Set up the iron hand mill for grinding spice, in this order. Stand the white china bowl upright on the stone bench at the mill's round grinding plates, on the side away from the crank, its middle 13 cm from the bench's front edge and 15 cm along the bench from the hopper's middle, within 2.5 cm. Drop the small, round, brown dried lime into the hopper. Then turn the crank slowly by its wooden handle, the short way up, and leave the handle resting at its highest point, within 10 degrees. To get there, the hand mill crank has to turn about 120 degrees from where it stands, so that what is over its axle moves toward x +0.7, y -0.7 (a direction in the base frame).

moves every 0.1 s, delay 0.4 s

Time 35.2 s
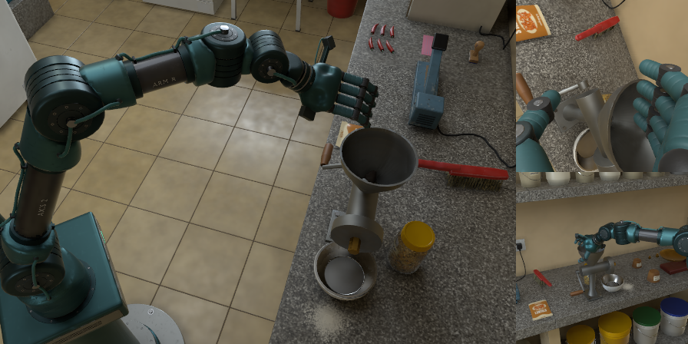C553 R550665416577563510558439446079t500445644i535543646m512543647r488542647l465545647

R489529520486491496500t500510500
R489538518488494497500t500502500i500499500m500499500r500499500l500499500
R490545515492497498500t500503500i500497500m500498500r500498500l500497500
R492549511495500499500t500501500i500499500m500499500r500499500l500499500
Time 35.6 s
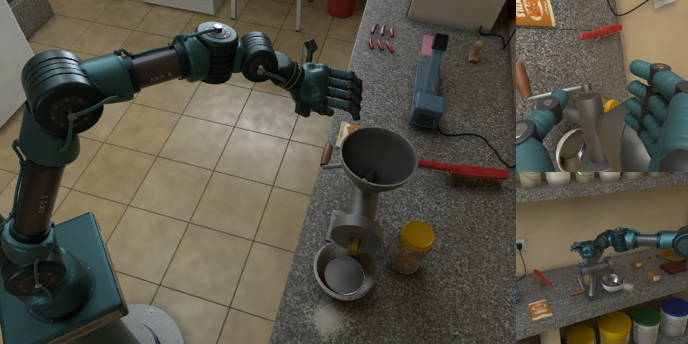C553 R546670423579561509560427468062t500455645i535535646m512535647r488534647l465534647

R492549507498502499500t500505500
R491549505499503499500t500505500
R491547504500503499500t500505500
R492544505500502499500i500499500m500499500r500499500l500499500
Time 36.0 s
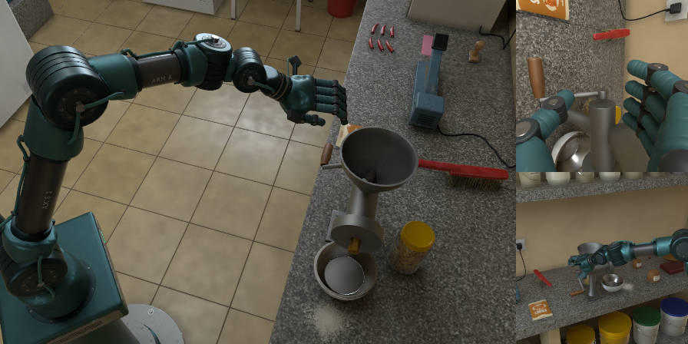C553 R543685429581559506559421483054t500460645i535532647m512532647r488532647l465532647

R495539505t500501500i500501500m500501500r500501500l500501500
R499535504499501499500t500502500i500501500m500501500
R505529503i500501500r500501500l500501500
R510523503
